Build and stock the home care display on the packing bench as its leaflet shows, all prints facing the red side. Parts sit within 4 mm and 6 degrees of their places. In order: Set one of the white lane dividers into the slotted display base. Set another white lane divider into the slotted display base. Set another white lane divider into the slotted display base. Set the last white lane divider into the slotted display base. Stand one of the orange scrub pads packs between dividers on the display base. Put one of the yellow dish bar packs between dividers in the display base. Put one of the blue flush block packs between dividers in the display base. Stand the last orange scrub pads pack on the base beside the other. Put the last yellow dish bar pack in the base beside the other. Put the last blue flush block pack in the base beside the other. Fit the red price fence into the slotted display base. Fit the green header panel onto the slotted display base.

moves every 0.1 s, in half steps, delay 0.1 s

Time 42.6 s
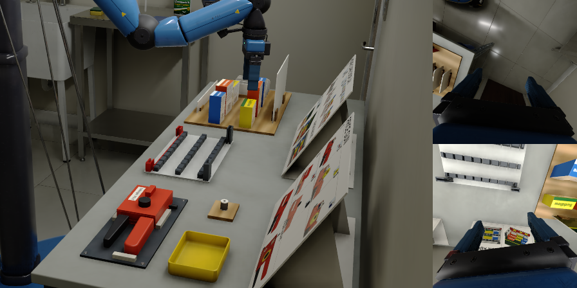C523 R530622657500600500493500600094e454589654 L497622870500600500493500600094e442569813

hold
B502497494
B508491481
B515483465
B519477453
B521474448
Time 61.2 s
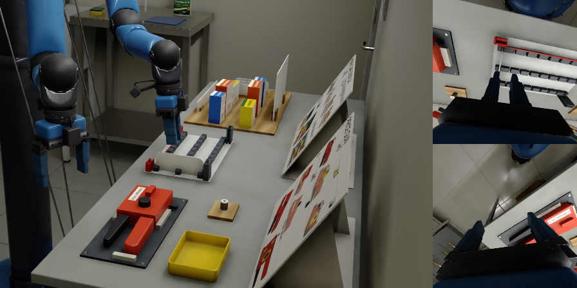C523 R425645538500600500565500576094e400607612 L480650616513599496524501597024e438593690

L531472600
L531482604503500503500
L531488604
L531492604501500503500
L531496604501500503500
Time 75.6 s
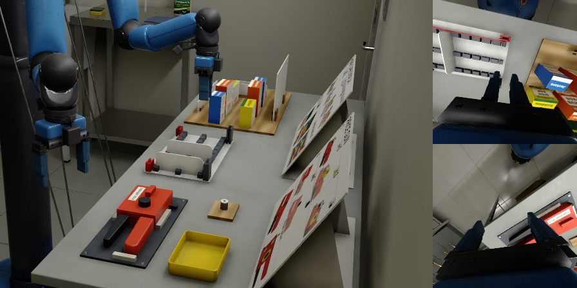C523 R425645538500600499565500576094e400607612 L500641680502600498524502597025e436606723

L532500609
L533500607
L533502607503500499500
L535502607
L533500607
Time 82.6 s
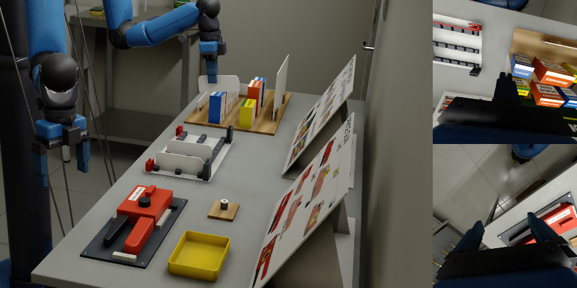C523 R425645538500600499565500576094e400607612 L504635697512599495524502597002e430608731

L469522400502500511500
L470526403504500512500
L472536405505500510500
L472544410504500508500
L476556424502500505500
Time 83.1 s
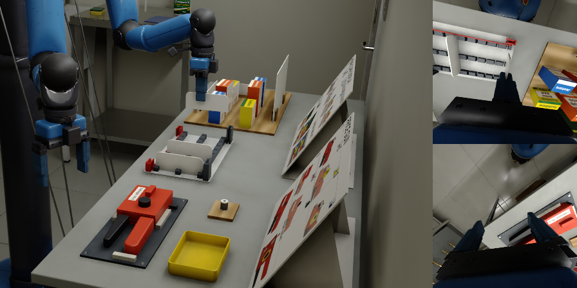C523 R425645538500600499565500576094e400607612 L495642670502600499523500597002e436605721

L482564443
L488560466
L495546485
L499528497
L500510500
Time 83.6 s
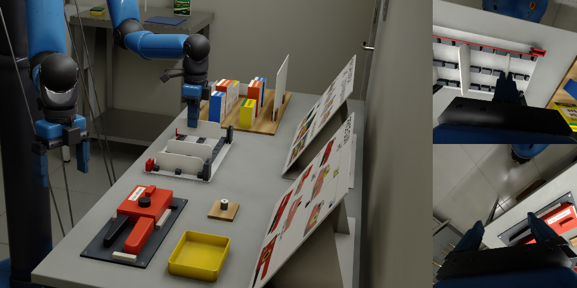C523 R425645538500600499565500576094e400607612 L491657657500600501523499597002e437604715

hold
L500500500
hold
hold
L500502500499502497500
L503504499497502490500
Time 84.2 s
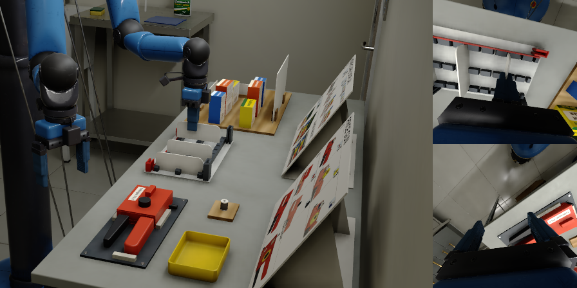C523 R425645538500600499565500576094e400607612 L491659657500600500524500597002e437604715

L503506499497500490500
L500508500499500496500
L498508499
L493508502
L493508502
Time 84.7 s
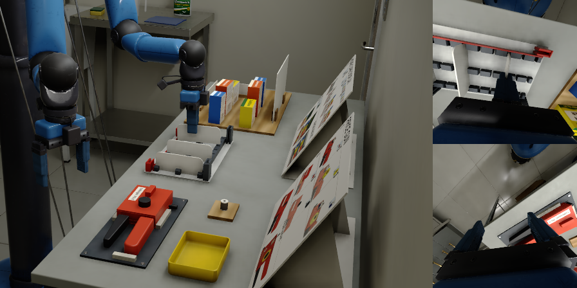C523 R425645538500600499565500576094e400607612 L491661657505600499524500597002e435605717

L497506501499500502500
L500508500501500504500
L502508501502500507500
L503508499502500507500
L503508499501500504500
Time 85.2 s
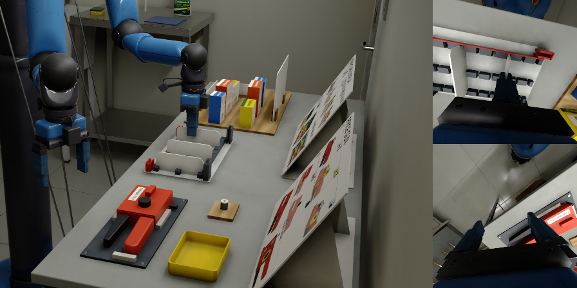C523 R425645538500600499565500576094e400607612 L491663657501600500524500597002e436604716

L502508501
L500504500
hold
hold
L500502500500500500510
L500502500500500500506
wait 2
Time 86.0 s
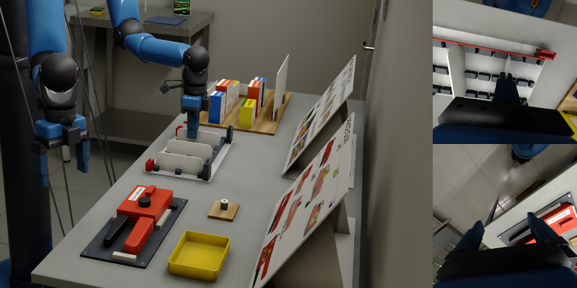C523 R425645538500600499565500576094e400607612 L491664657500600500524500597002e437604715

hold
hold
L500498500500500500519
hold
hold
hold
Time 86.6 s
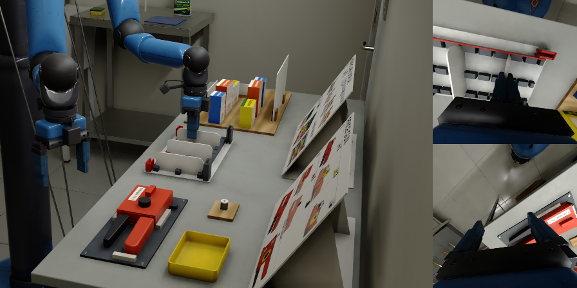C523 R425645538500600499565500576094e400607612 L491665657500600500524500597006e437604715

L500500500
hold
hold
hold
L499472502
L501444504
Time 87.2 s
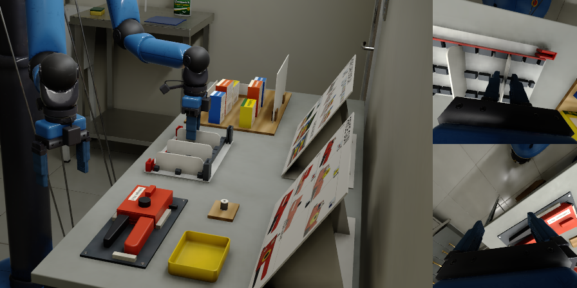C523 R425645538500600499565500576094e400607612 L491665657500600500524500597025e437604715

L505430521
L515428543
L522440569
L527458588
L530472595500500500500
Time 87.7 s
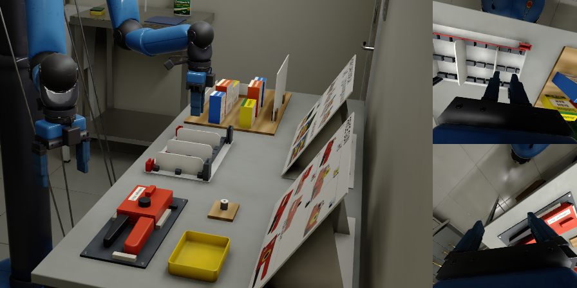C523 R425645538500600500565500576094e400607612 L494647666500600499524501597025e436605719

L531480598501500498500
L531486600499500496500
L533490600499500496500
L533492600501500496500
L533496600
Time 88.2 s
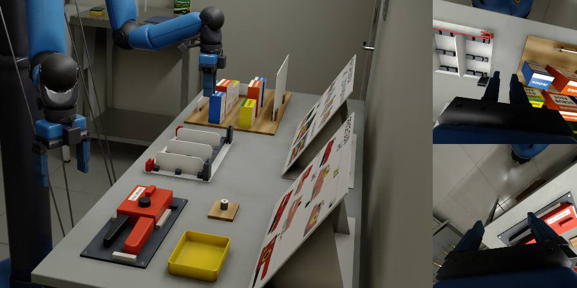C523 R425645538500600499565500576094e400607612 L503642693503600498524502597025e434607729

L532498602
L532496602503498499500
L533496600
L535498601503500499500
L534498603
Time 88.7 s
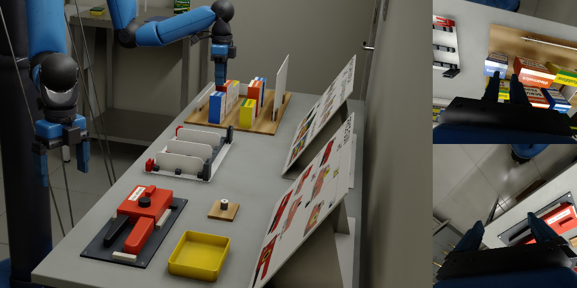C523 R425645538500600499565500576094e400607612 L512641720504600498524501597025e435607734

L533498600504500501500
L533498600
L533500600503500503500
L533504600501500504500
L533506600501500504500
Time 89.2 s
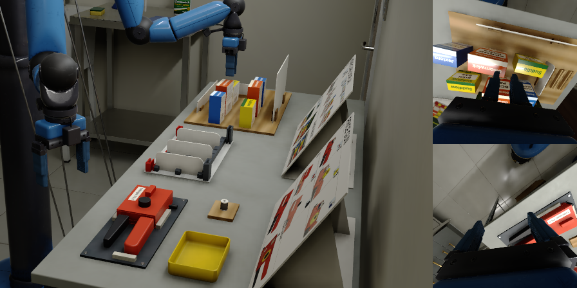C523 R425645538500600499565500576094e400607612 L521640748502600500524500597025e444605741

L533510600
L532518596
L528530588
L523538574
L515540548
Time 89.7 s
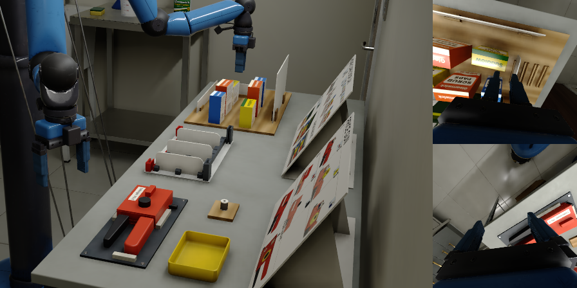C523 R425645538500600499565500576094e400607612 L530645775500600500524500597025e455599751

L507538522
L502524505
L500510500
hold
hold
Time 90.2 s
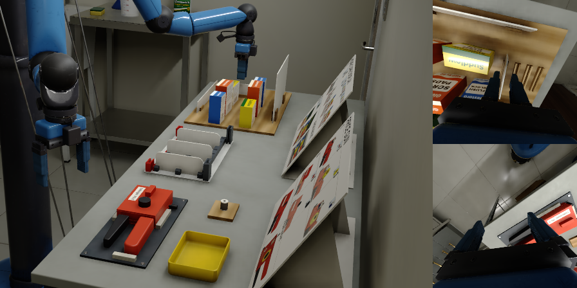C523 R425645538500600499565500576094e400607612 L532653781500600500524500597025e457598753

hold
L510520497
L517538495
L512540496499500502500
L504534499
